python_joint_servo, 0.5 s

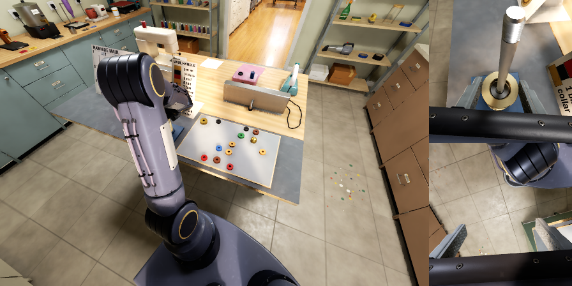R joints -32 -30 -3 104 -21 115 22, 179 -279 350, 0 0 -100, 0 100 0, 110. L joints 7 19 -29 104 -73 45 -71, 370 591 124, -2 70 -71, 100 2 -1, 57. Torso joints 505. Camera 33 44 653, 51 36 -78, 57 -82 0
right.servo_j([-0.567, -0.524, -0.052, 1.807, -0.364, 2.013, 0.392])
right.gripper.move(0.110)
left.servo_j([0.123, 0.333, -0.515, 1.818, -1.275, 0.782, -1.241])
left.gripper.move(0.057)
torso.move(0.505)

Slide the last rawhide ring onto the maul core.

left.servo_j([0.132, 0.363, -0.522, 1.829, -1.300, 0.755, -1.196])
left.gripper.move(0.070)
